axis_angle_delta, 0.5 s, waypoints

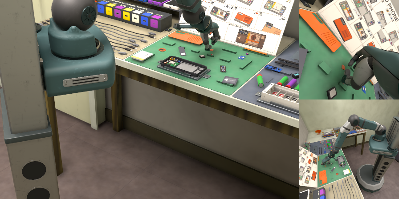R 629 359 18, 23 0 -97, 75 64 18, 5, tips 18 32 106, 18 62 108, 6 43 74. Base. Camera -100 -1131 767, 26 82 -51, 95 -30 0

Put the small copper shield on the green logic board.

position: -0.4 -0.3 -0.1; rotation: 0.71 0.27 -0.66 33.9; gripper: 0.5; thumb: 0.0 0.0 0.0; index: 0.0 0.0 0.0; middle: 0.0 0.0 0.0
base: 0.0 0.0 0.0
